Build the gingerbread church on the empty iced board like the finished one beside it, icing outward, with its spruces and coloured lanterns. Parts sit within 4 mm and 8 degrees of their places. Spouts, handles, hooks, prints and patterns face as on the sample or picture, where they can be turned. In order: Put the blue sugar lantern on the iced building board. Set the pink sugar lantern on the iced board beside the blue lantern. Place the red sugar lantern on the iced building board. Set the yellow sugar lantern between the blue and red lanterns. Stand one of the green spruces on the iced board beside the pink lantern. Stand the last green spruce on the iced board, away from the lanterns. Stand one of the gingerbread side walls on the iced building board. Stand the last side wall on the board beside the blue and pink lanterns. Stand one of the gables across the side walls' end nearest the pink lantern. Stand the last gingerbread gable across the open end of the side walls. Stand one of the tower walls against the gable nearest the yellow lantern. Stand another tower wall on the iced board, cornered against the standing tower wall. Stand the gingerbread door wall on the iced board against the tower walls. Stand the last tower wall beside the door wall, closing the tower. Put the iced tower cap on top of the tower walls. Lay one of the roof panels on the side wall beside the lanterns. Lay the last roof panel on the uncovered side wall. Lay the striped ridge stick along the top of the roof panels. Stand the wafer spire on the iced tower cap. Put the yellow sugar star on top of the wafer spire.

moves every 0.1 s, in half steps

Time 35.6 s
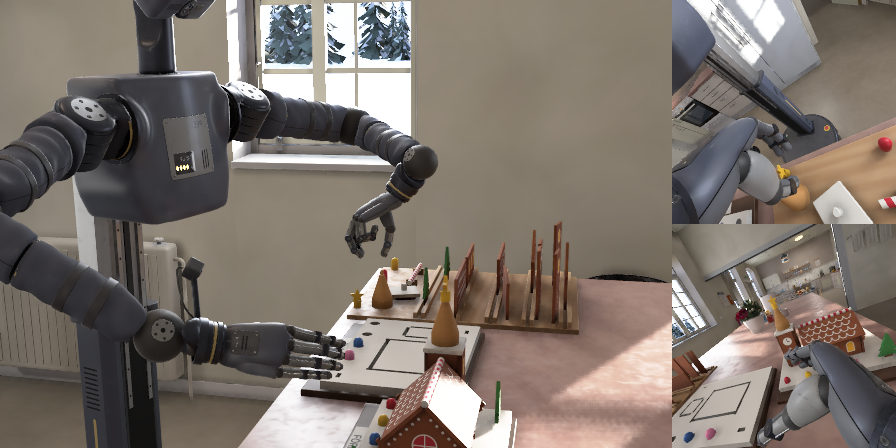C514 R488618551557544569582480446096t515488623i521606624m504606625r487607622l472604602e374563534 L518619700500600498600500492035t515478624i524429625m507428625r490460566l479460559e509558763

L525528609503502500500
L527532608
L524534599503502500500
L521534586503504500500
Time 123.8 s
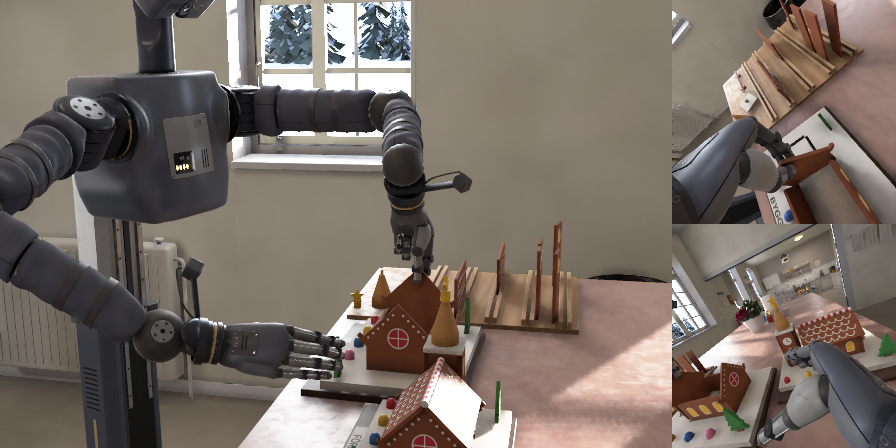C514 R488618551557544569582480446096t515488623i521606624m504606625r487607622l472604602e374562534 L537612625493597477471476407001t515463624i523446625m507447625r490457556l478458551e528543688

L507502526480498510500e514504563
L507500526480498510500
L506500524478498509500
L506502524478498509500
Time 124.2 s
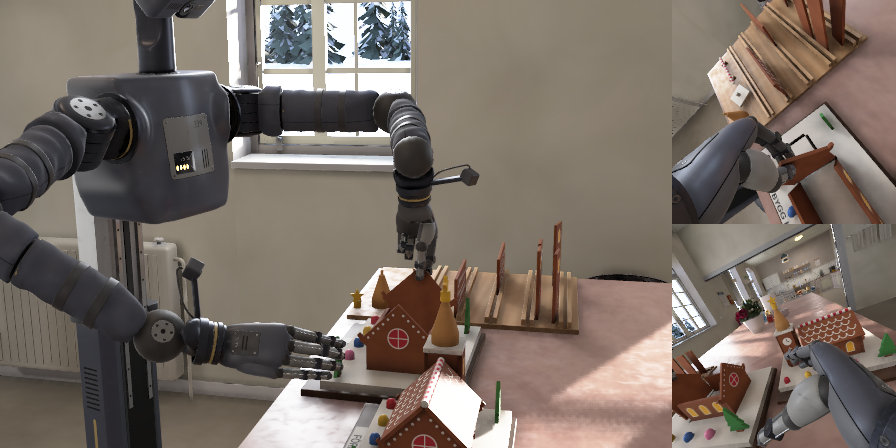C514 R488618551557544569582480446096t515488623i521606624m504606625r487607622l472604602e374562534 L538612630486592462474460412001t515463624i523446625m507447625r490457556l478458551e531544702

L506502524481498509500
L507502523484498509500e500518554
L506500519485498508500
hold
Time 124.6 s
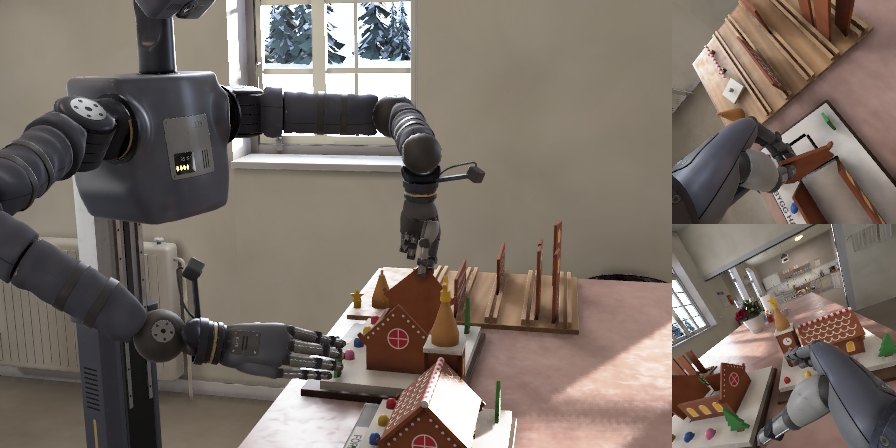C514 R488618551557544569582480446096t515488623i521606624m504606625r487607622l472604602e374562534 L539613634482586452478449417001t515463624i523446625m507447625r490457556l478458551e531547713

L500498503497500500500
hold
hold
L497506494496504498500
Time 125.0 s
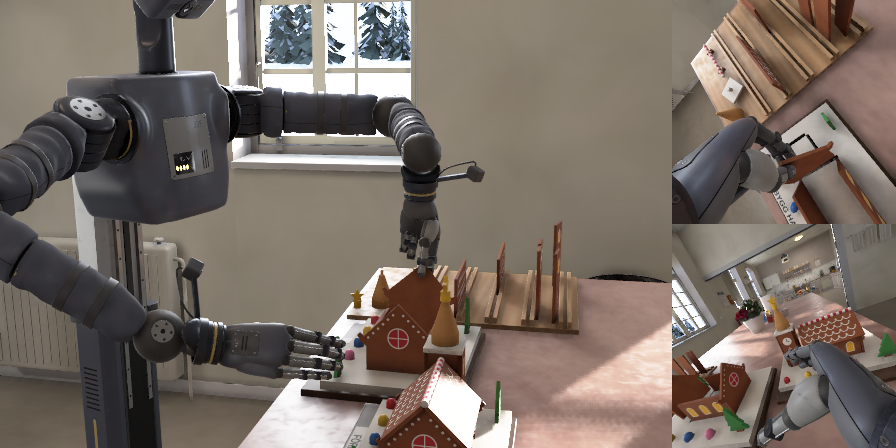C514 R488618551557544569582480446096t515488623i521606624m504606625r487607622l472604602e374562534 L539613634482585451478448418001t515463624i523446625m507447625r490457556l478458551e531547714

L496512490490506498500
L497512494
L500508500497502500500
L501506501
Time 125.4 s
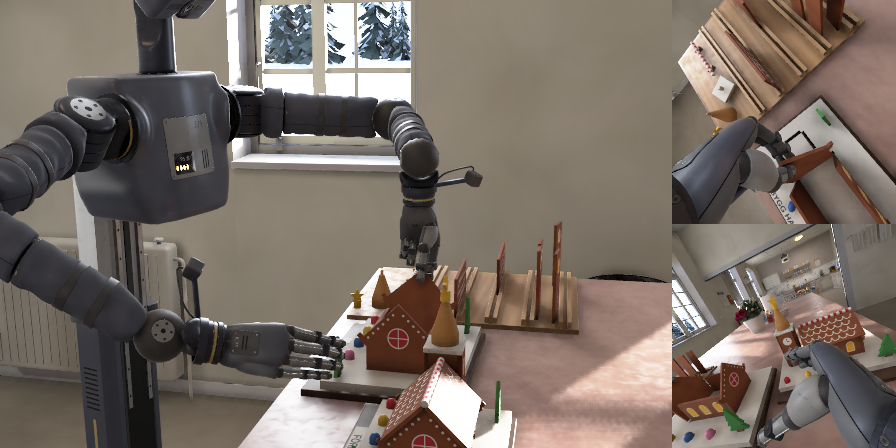C514 R488618551557544569582480446096t515488623i521606624m504606625r487607622l472604602e374562534 L539615633481583448475445421001t515463624i523446625m507447625r490457556l478458551e531549715

L501504504
L501502504503498500500
L500498500506498497500t502483494i499508497m499509496
L498494489514500495500
